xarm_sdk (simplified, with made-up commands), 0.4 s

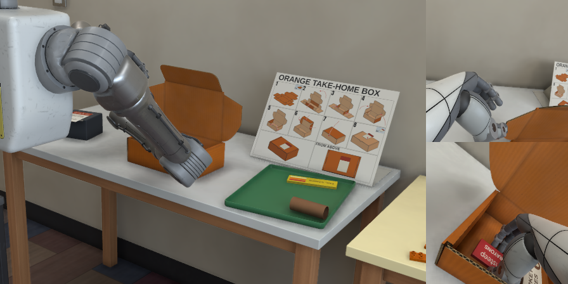R 612 39 779, -2 0 -100, 100 -1 -2, 35, tips 14 23 134, 25 74 135, 6 74 135, -11 72 131. L 707 201 999, 11 -70 -71, -98 -19 3, 33, tips 15 -26 134, 25 -75 135, 7 -76 135, -11 -77 132. Base. Camera -714 -1077 1394, 78 54 -31, 57 -82 4
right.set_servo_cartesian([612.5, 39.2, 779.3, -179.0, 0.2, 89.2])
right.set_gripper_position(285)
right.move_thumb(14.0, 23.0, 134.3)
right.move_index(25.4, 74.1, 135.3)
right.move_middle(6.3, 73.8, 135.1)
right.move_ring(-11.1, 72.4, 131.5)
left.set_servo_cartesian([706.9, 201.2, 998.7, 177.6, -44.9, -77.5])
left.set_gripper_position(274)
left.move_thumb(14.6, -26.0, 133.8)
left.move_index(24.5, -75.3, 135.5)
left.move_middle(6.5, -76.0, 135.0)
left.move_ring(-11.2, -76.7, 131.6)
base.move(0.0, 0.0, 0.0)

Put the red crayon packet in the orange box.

right.set_servo_cartesian([612.5, 39.1, 778.5, -178.9, 0.2, 89.2])
right.set_gripper_position(305)
right.move_thumb(14.1, 22.3, 134.3)
right.move_index(25.5, 75.1, 135.4)
right.move_middle(6.3, 74.8, 135.1)
right.move_ring(-11.1, 74.7, 131.5)
left.set_servo_cartesian([707.0, 201.1, 998.8, 177.6, -44.8, -77.5])
left.set_gripper_position(272)
left.move_thumb(14.3, -25.9, 133.8)
left.move_index(24.5, -75.1, 134.8)
left.move_middle(6.5, -75.4, 134.8)
base.move(-0.1, 0.0, 0.0)
